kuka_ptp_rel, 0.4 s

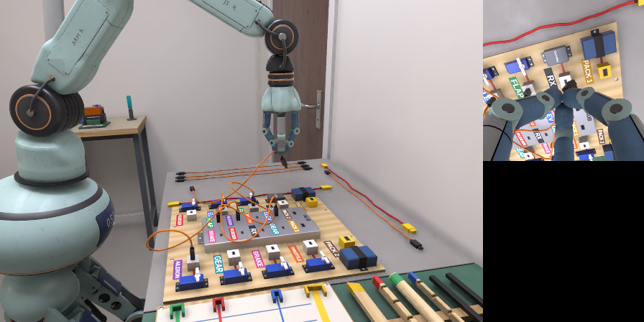R joints 12 26 88 2 58 33, 515 -108 150, 0 -1 -100, 70 -71 0, 2, tips 0 -10 148, 8 4 147, -7 5 147. Torso joints 270. Base. Camera 302 -831 367, 15 94 -31, 98 -17 -4

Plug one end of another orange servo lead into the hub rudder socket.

PTP_REL {A1 -8.55, A2 7.63, A3 -13.97, A4 -1.50, A5 6.19, A6 9.29}
GRIP(0.6)
